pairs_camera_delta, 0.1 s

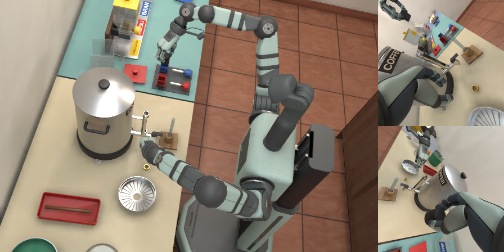R -90 -270 1661, -16 52 84, -72 52 -46, 26, tips 13 19 105, 20 57 105, 5 59 105, -8 36 47. L -159 103 1612, -26 51 82, 15 86 -48, 27, tips 13 -19 104, 19 -59 105, 6 -59 105, -9 -34 55. Base. Camera 1612, 15 -52 -84

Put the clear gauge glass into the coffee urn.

R: position x=+0 y=+0 z=+0 grip=-15 thumb thumb_x=+1 thumb_y=+13 thumb_z=-3 index index_x=-1 index_y=-5 index_z=-1 middle middle_x=+0 middle_y=-8 middle_z=-3 ring ring_x=+0 ring_y=+0 ring_z=+0 | L: position x=+31 y=-39 z=+9 rotation rx=+0.6 ry=+0.0 rz=-2.9 grip=+1 thumb thumb_x=+0 thumb_y=+0 thumb_z=+0 index index_x=+0 index_y=+0 index_z=+0 middle middle_x=+0 middle_y=+0 middle_z=+0 ring ring_x=+0 ring_y=+0 ring_z=+0 | base forward=+0 left=+0 turn_left=+0.0
